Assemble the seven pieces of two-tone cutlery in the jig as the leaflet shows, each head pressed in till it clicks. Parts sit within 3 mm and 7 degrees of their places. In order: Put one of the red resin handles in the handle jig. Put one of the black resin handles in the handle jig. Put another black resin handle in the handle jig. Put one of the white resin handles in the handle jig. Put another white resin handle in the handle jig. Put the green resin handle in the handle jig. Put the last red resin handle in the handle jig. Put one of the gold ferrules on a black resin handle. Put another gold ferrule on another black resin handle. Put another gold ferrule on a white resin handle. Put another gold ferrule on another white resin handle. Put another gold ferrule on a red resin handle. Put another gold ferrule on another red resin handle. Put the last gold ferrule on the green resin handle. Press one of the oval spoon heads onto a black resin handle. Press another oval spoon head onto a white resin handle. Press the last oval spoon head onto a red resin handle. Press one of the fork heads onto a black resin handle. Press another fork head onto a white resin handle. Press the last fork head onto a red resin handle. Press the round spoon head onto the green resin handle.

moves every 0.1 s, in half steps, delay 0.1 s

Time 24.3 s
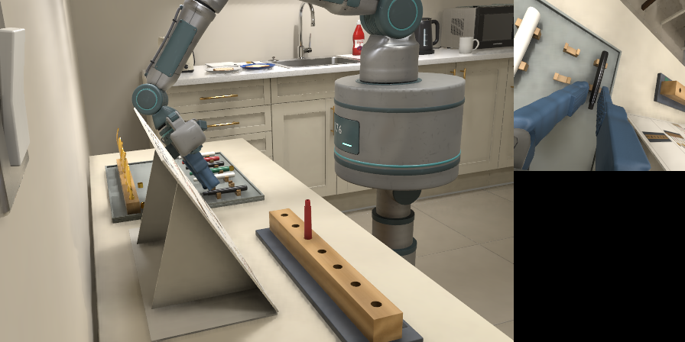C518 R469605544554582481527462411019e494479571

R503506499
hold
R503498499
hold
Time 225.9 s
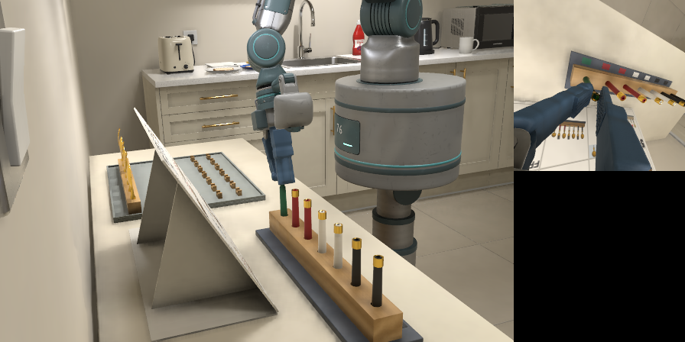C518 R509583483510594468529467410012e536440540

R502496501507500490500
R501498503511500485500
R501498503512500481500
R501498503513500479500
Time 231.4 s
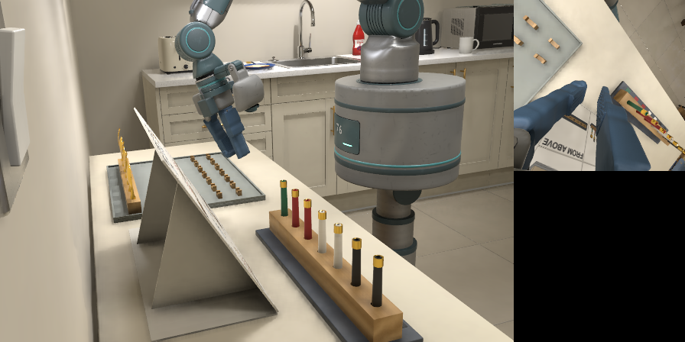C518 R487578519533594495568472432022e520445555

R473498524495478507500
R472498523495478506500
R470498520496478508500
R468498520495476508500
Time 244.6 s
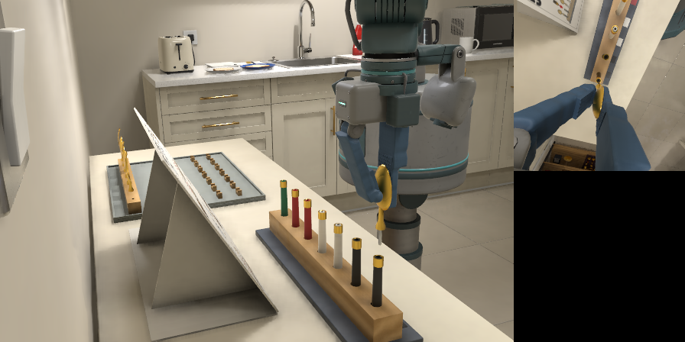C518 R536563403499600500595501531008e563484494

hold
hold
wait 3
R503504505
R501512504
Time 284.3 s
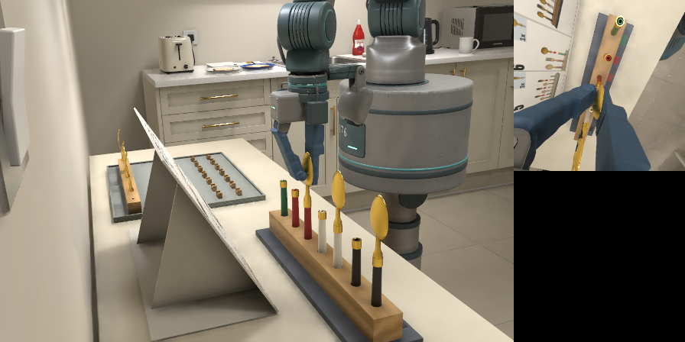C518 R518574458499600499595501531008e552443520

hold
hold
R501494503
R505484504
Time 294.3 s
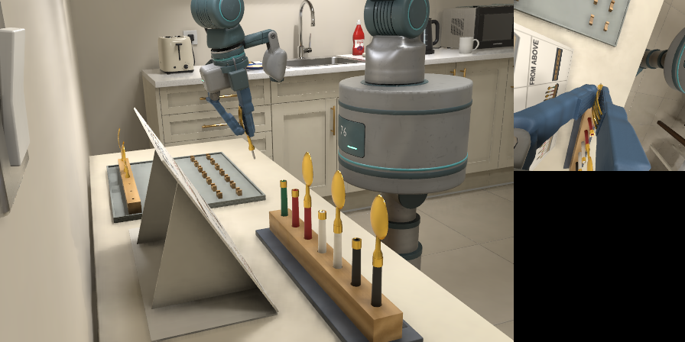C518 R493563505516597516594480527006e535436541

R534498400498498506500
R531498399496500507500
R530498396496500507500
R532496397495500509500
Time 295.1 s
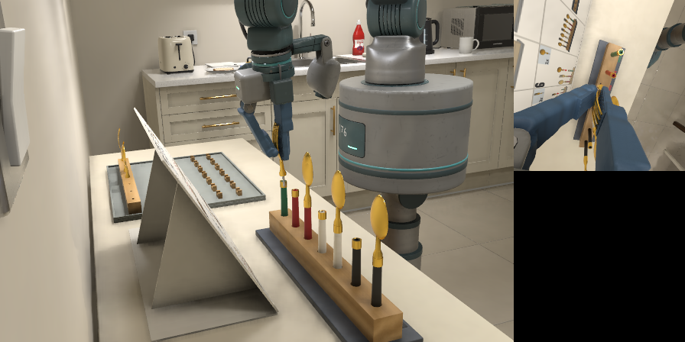C518 R507563459505599513595491529006e546448519

R534498397489500507500
R535498398487500509500
R537498398485498508500
R540496403486496506500
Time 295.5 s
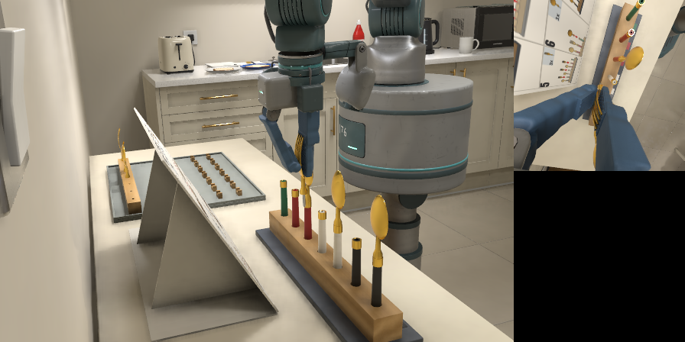C518 R514563435499600507596499529006e552457509

R543496421489498503500
R543498442493498502500
R543498472
R540498492
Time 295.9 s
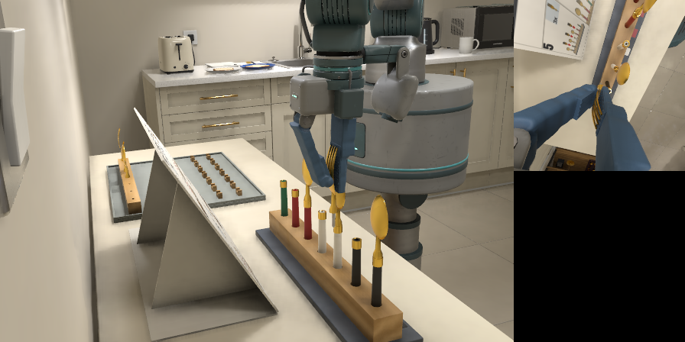C518 R523563417496600500595504530006e557466502

R530500504
R522504505
hold
R503498503
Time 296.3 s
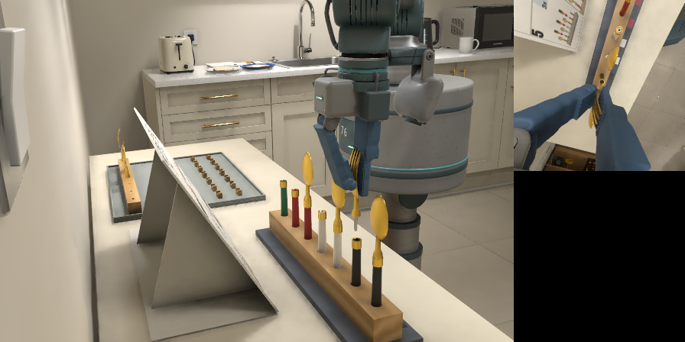C518 R530564416496600499595504531006e561464501

R501496503
hold
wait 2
R501496504
R500496506
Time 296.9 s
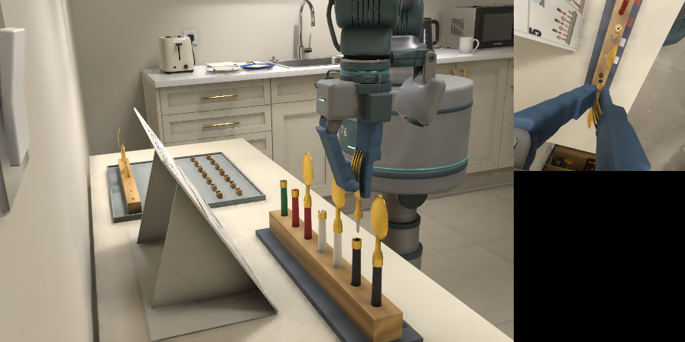C518 R530564416496600499595504531006e561464501

hold
hold
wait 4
R501504503
R501512503497500501500
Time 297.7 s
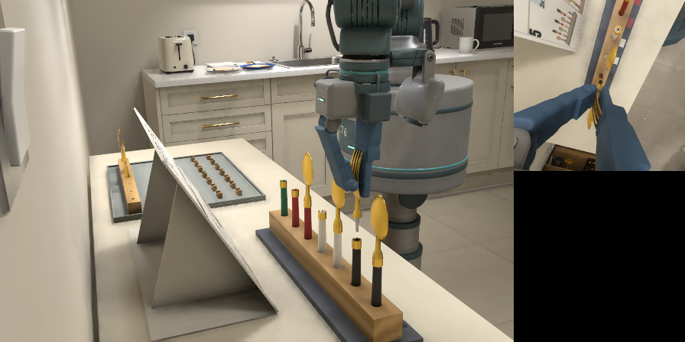C518 R530564416496600499595504531006e561464501

R501514503
R503508503
R503508505
R501506503
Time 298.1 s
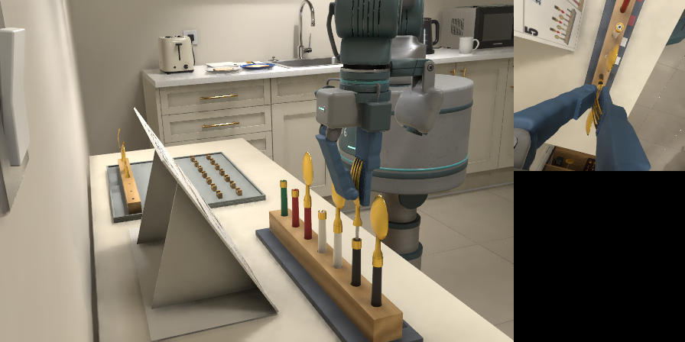C518 R530568416496600498595505531006e561465501

R501502503
R501498503
hold
hold
R501506503
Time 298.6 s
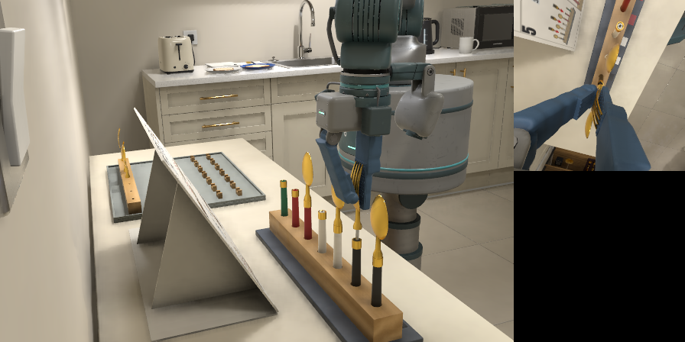C518 R530569416496600498595505531006e561465501

R501516503
R501522504
R501526504
R503526505
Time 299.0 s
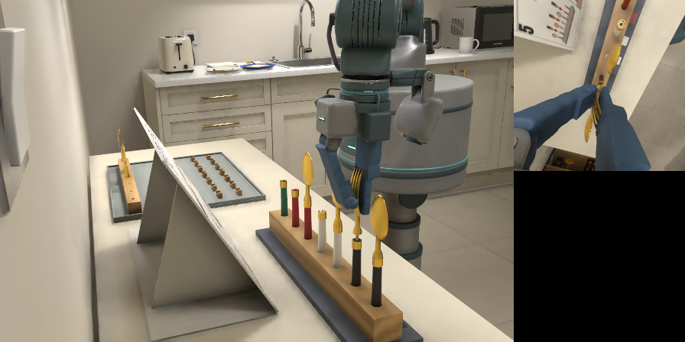C518 R530571416496600498595505531006e561467500

R503530505
R503526505
R503518505
R502512507
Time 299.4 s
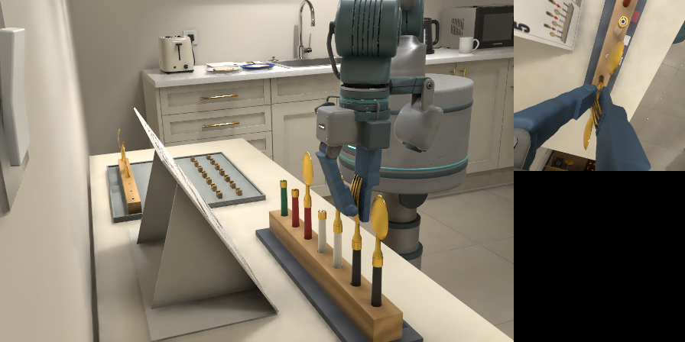C518 R530573416495600498595505531006e560469499

R502504507
R502496507
R503490505
R503488505
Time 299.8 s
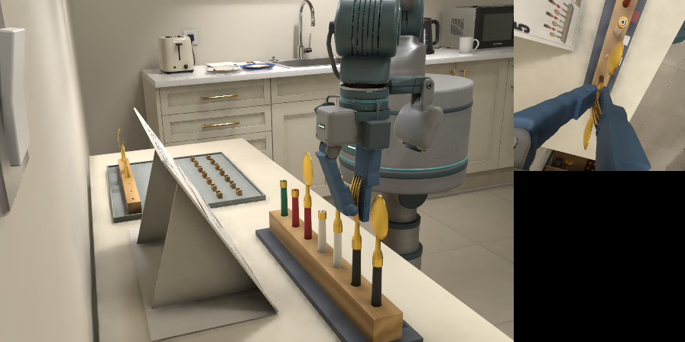C518 R530573416496600498595505531006e560468500

hold
hold
hold
R499502502
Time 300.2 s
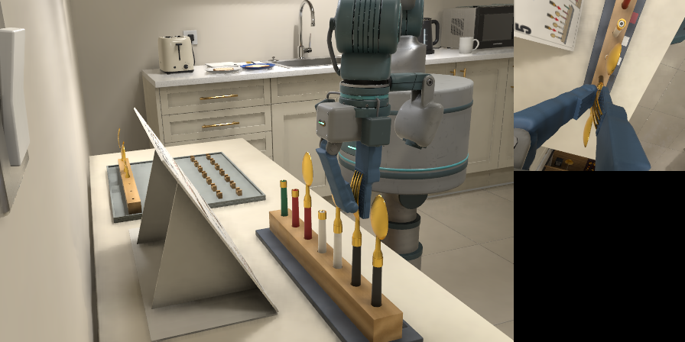C518 R530572417495600498595505531006e561467500

R499506502
hold
hold
R501498503500500500516
hold
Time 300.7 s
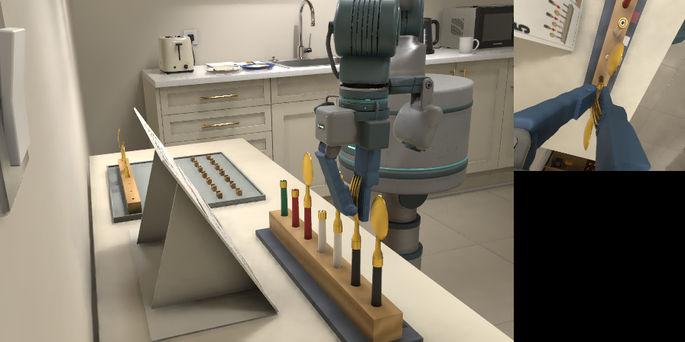C518 R530573416496600498595505531006e560468500

hold
hold
hold
hold
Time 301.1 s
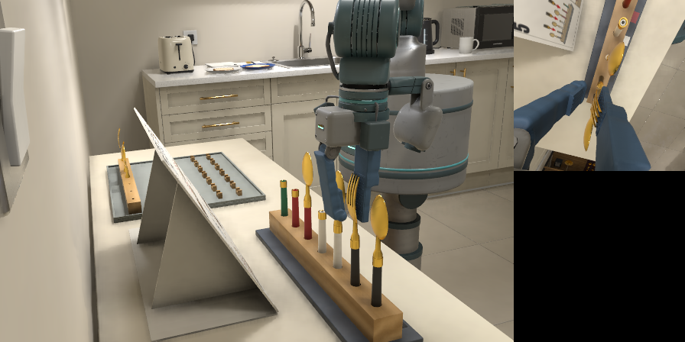C518 R530574416496600498595504531022e560468500

R503494505
R504486506
R509470505
R507446504
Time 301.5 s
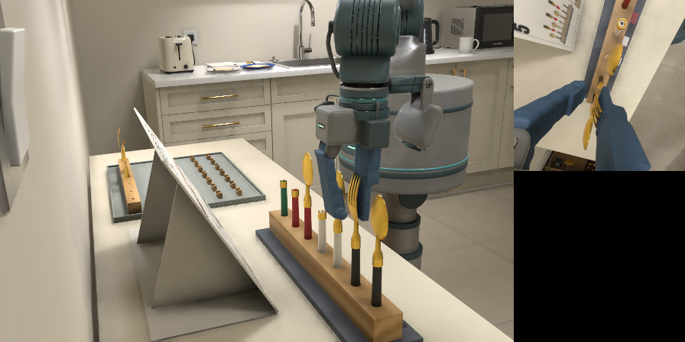C518 R530573417496600498595504531022e560467500

R505428504
R503428505
R499442510
R489460528
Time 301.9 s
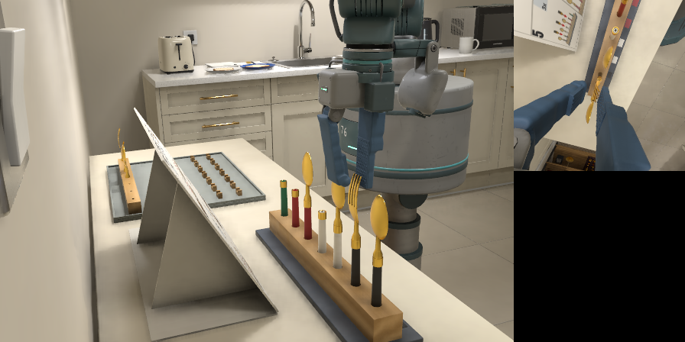C518 R531560417496600498595505531022e562460503

R478476550503502499500
R465486575507502498500
R458492594509502497500
R454494601510502495500
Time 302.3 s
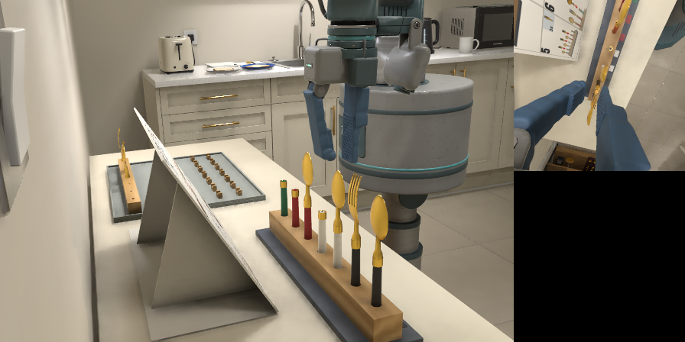C518 R526554427496600500595503530022e560452509

R452496600510500495500
R452496600510500495500
R454496601510500495500
R454498601508500494500
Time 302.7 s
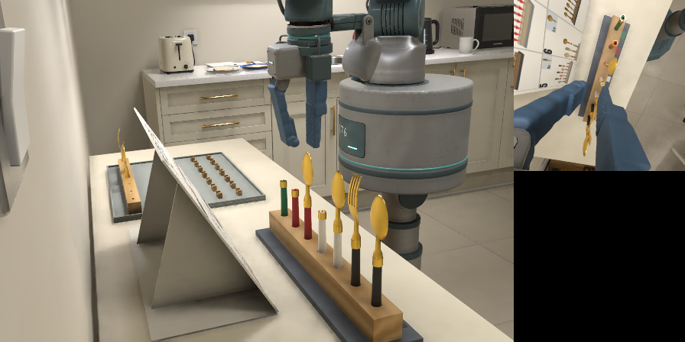C518 R516554448500600507596498530022e554443519

R452498600506500494500
R451496598504498493500
R450498598504498495500
R450500597504500495500
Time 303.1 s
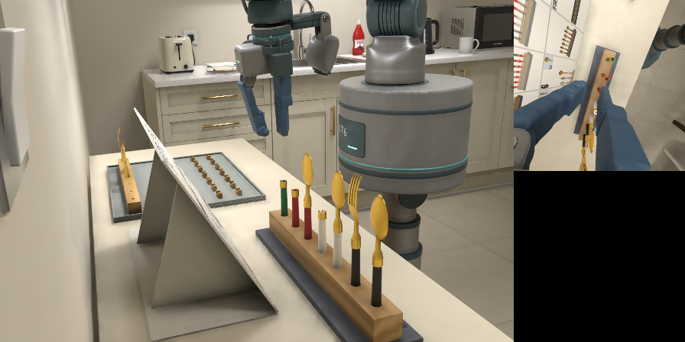C518 R505554470506599511595491530022e547438528

R448502595502500494500
R442502593501500496500
R440504592499500496500
R439508589
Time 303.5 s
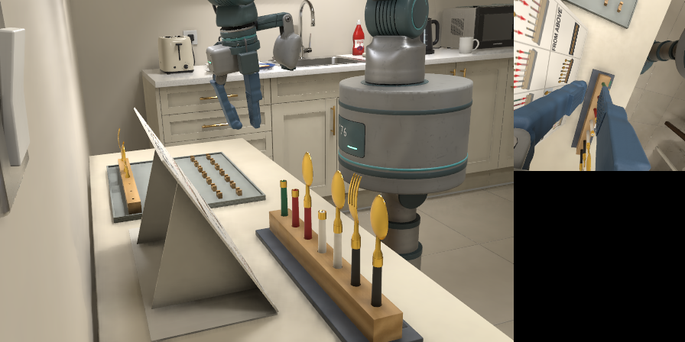C518 R493555490510599512595487530022e540435538

R438510587498500499500
R436510584496500499500
R433512583
R429514580496500501500
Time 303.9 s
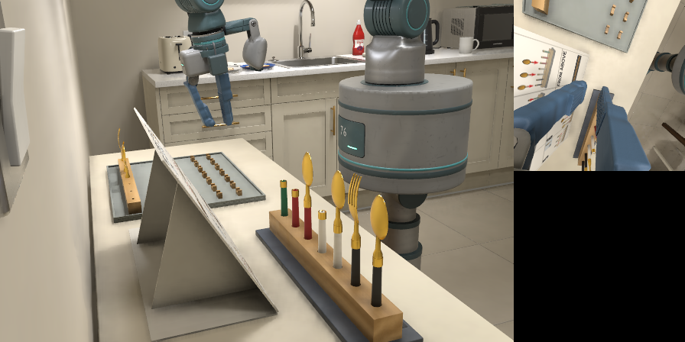C518 R479557509512599509594486530022e532435547

R428516577495500503500
R427516575496500505500
R425520574496500505500
R423520574496500507500
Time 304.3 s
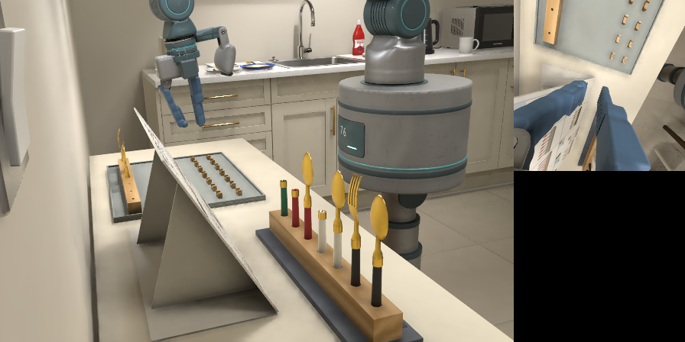C518 R463561526511599506594487531022e523439556

R423520574496500507500
R424518572496500507500
R424518572497500509500
R423520574497502509500
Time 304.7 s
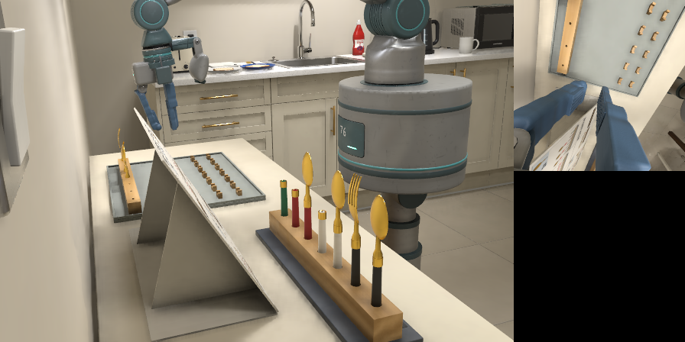C518 R445566542508600502595492531022e513445564

R423520574497502509500
R424520572498502512500
R427518569498502512500
R434518561499502508500
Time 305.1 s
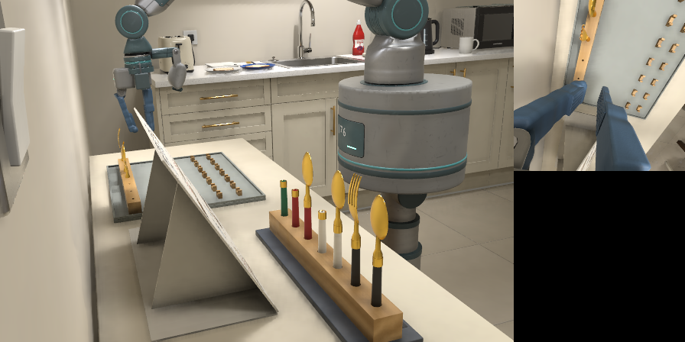C518 R426572560500600499595500530022e504455575

R443516553500502506500
R456514541
R470512530
R480510519
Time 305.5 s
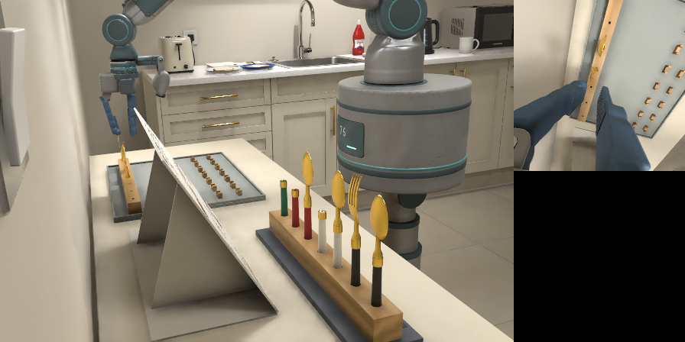C518 R415575570498600498596503529022e499462580

R488508511
R496502505
hold
hold
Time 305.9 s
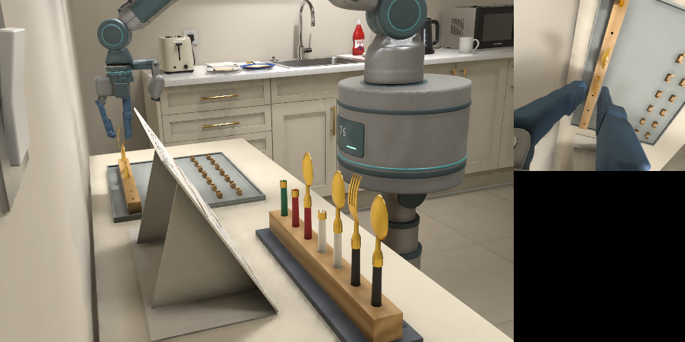C518 R411577573497600499596503529022e497467581

hold
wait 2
R503498497
R504498495
R504498495
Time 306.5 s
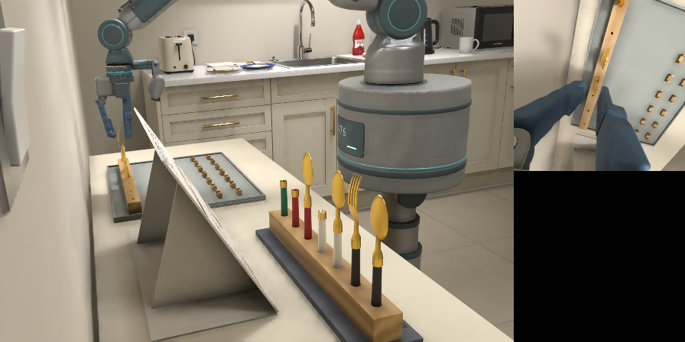C518 R412577573497600499596503529022e497466581

hold
hold
hold
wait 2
R502508499
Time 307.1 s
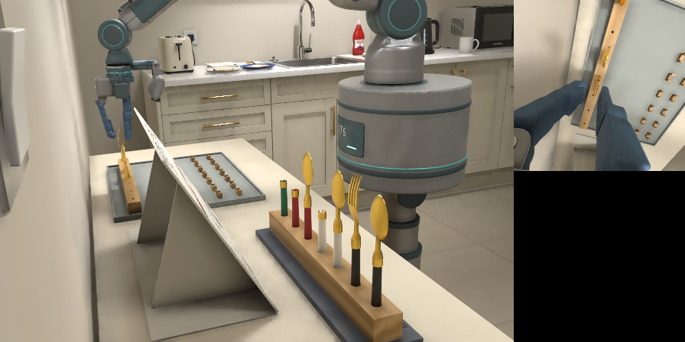C518 R412577573497600499596503529022e497466581

R502520499
R500538500
R500550500
R500556500
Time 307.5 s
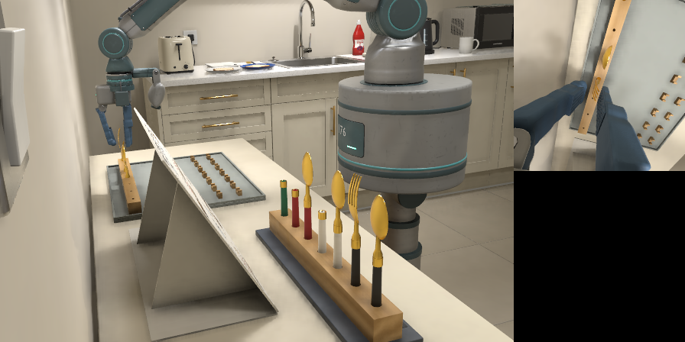C518 R411584573497600499596503529022e496470581

R498550499
R499536498
R499522498
R501508498
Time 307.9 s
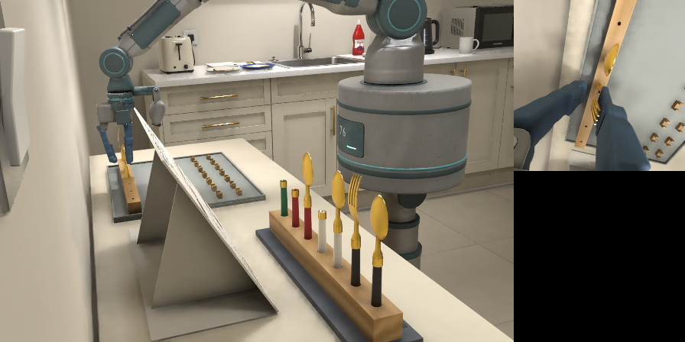C518 R410594573497600499596503529022e493478580

hold
hold
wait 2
R502496499502502501478
hold
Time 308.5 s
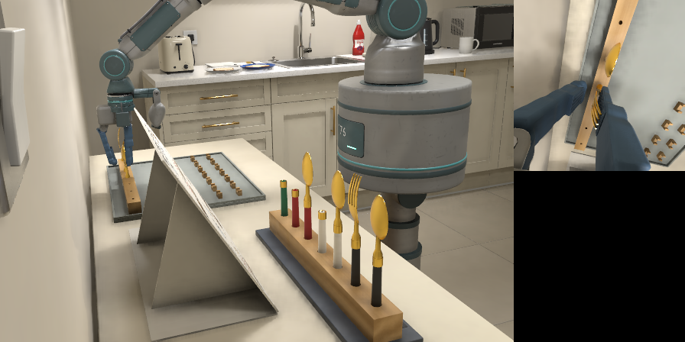C518 R410595573497600499596503529022e492479580

R502498499500500500500
hold
hold
hold
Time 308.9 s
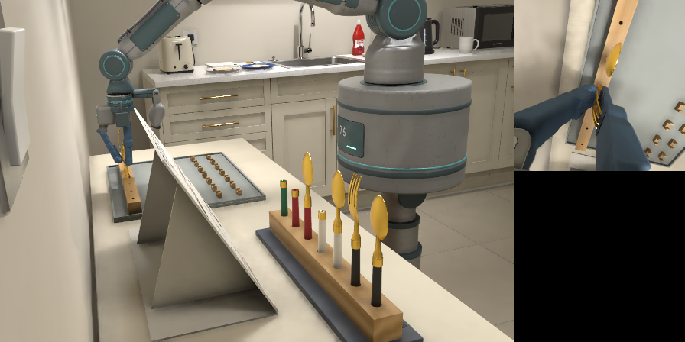C518 R410595572497600499596503529006e492479580

R504490501
R504476501
R504462499
R504460499
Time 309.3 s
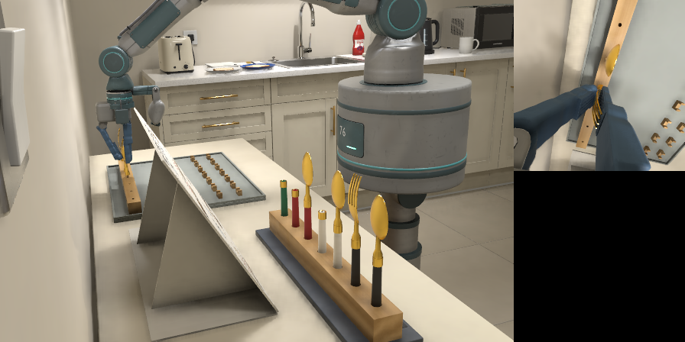C518 R410592573497600499596504529006e493477580

R504468499
R504484499
hold
R501496498
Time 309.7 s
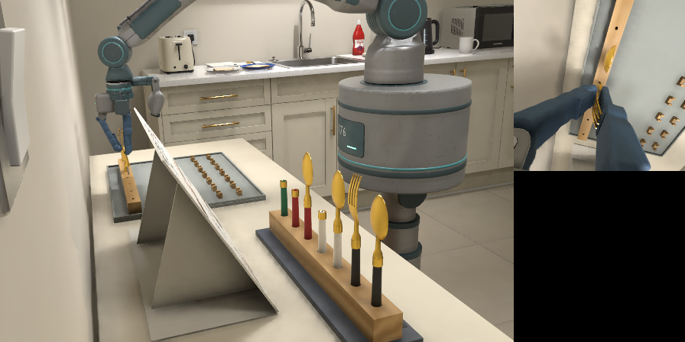C518 R410587573497600499596503529006e494474580

hold
R510492495
R521488485
R540480470501498496500
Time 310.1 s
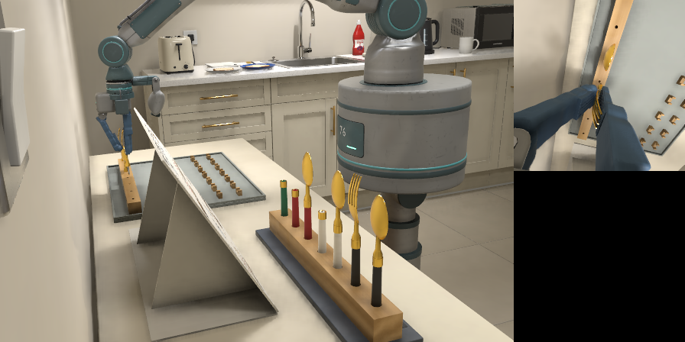C518 R411587572497600499596503529006e494473580

R562476454502498492500
R574470441503500490500
R583470435502500488500
R585470434502500488500
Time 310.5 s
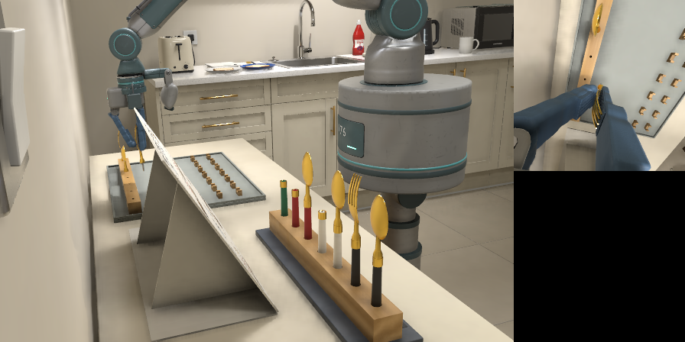C518 R424582561502600501596498529006e499463575

R585470434503502490500
R585470434505502491500
R585470433505502491500
R584472435504502493500
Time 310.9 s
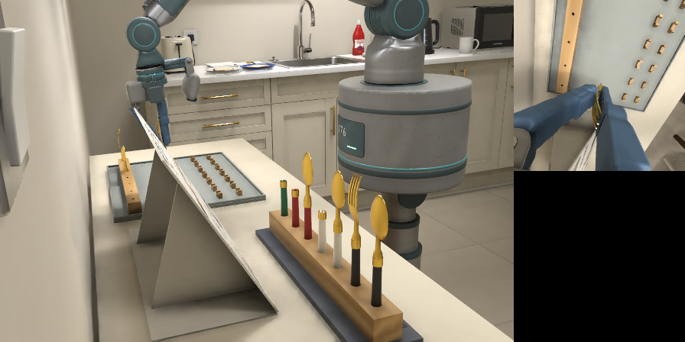C518 R443576547508600503596491528006e507452566

R584472435504502495500
R583470434504502495500
R582472432503502497500
R578474428502502499500
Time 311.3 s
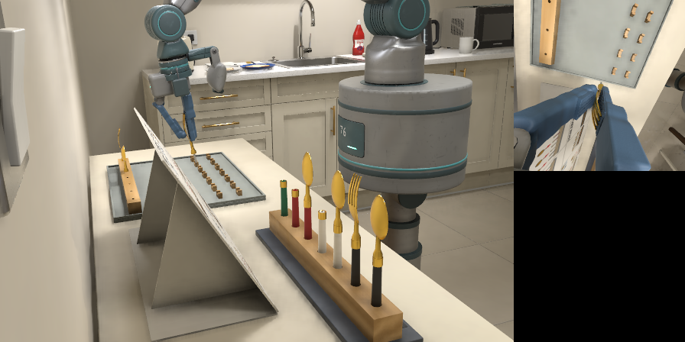C518 R460570532511599507596487526006e517443558

R573476425504500499500
R569478421504500501500
R566480418501500502500
R561482415499500504500
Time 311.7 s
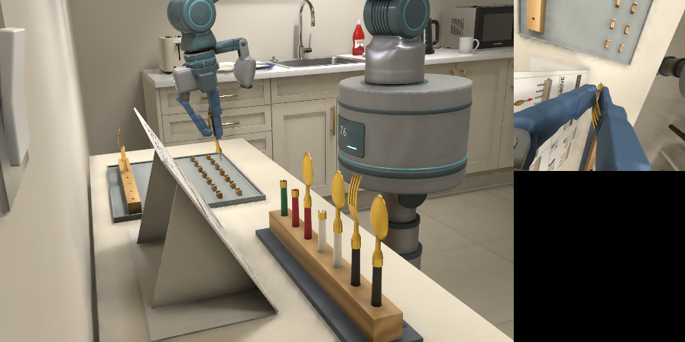C518 R476566515510599510596488525006e527438549

R555486411499500504500
R550488408498498506500
R546490407497498505500
R541492403494500507500
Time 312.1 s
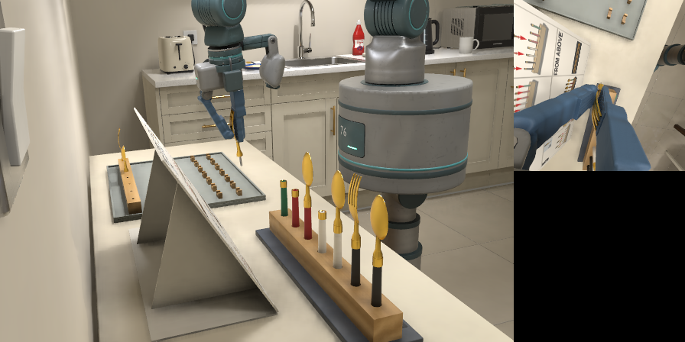C518 R488563495506599510596492526006e536437540

R534496401492500508500
R531496401492500508500
R533496401492500506500
R537498402492498506500
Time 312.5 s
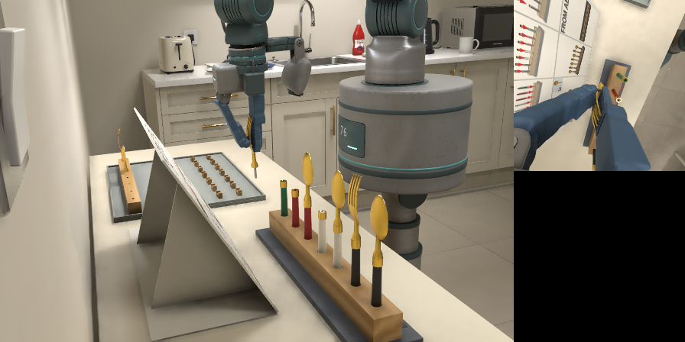C518 R495563473500600506597498526006e542440530

R543498404490496506500
R549498414490496506500
R551496429493494504500
R554496449
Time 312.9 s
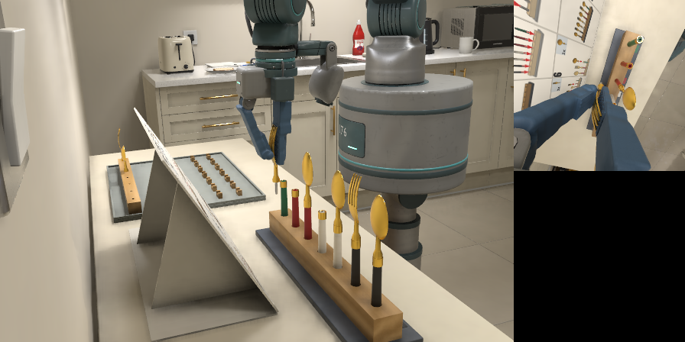C518 R505563452496600500596504529006e548444521

R556496467498498501500
R556498482498498499500
R550498488
R538500493
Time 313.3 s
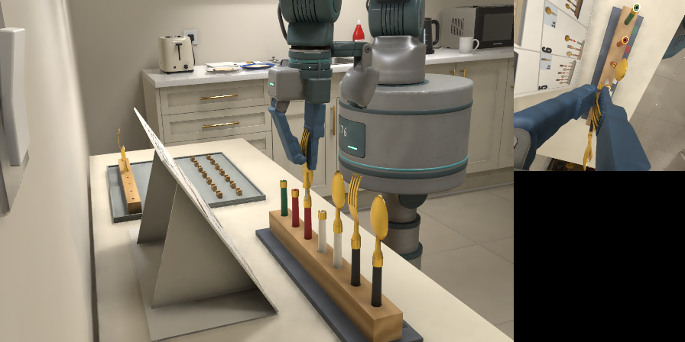C518 R517563445495600499595505531006e554445517

R527504496
R515504499
hold
hold
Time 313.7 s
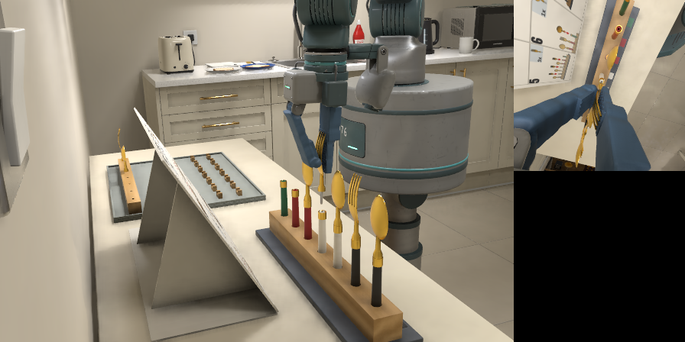C518 R521564444496600499595504531006e557445516

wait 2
R501496504
R500496506
R500496506
hold
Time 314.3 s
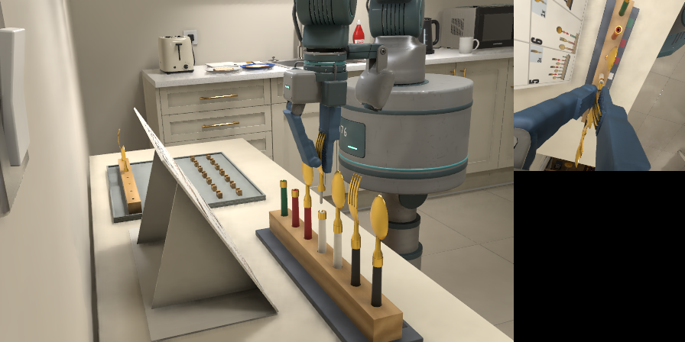C518 R521564444496600499595504531006e557445516

hold
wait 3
R503506503496500501500
R504514501494500500500
R504514501494500500500
